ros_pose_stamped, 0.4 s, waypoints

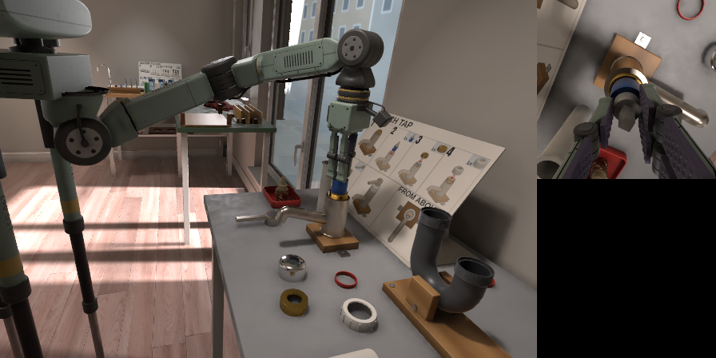R 802 -129 177, 1 0 -100, -80 -60 0, 23. Base. Camera 546 -754 402, 14 92 -37, 99 -13 7
pose: {position: {x: 0.8025, y: -0.1289, z: 0.1775}, orientation: {x: -0.895, y: 0.446, z: -0.003, w: 0.001}}
gripper: {position: 0.0228}
base: {forward: 0.0000, left: 0.0000, turn_left: 0.000}

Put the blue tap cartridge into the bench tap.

pose: {position: {x: 0.8026, y: -0.1288, z: 0.1608}, orientation: {x: -0.895, y: 0.446, z: -0.002, w: -0.001}}
gripper: {position: 0.0008}
base: {forward: -0.0002, left: 0.0001, turn_left: 0.000}
